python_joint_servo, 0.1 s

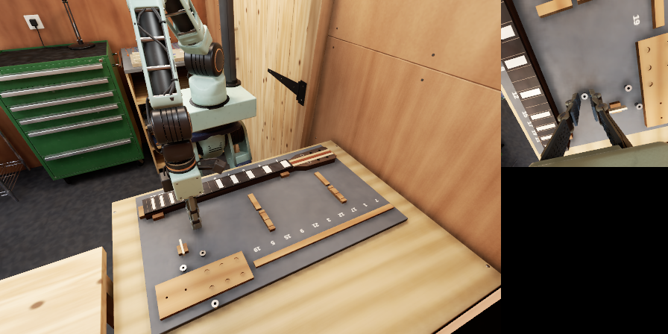R joints 44 36 21 111 -21 37 -96, 440 -206 43, 0 0 -100, 100 -6 0, 22. Torso joints 398. Base. Camera 879 -261 561, -69 35 -64, 46 89 -1
arm.servo_j([0.767, 0.630, 0.372, 1.936, -0.365, 0.639, -1.679])
arm.gripper.move(0.022)
torso.move(0.398)
base.move(0.000, 0.000, 0.000)

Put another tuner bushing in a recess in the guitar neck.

arm.servo_j([0.764, 0.635, 0.369, 1.937, -0.368, 0.632, -1.675])
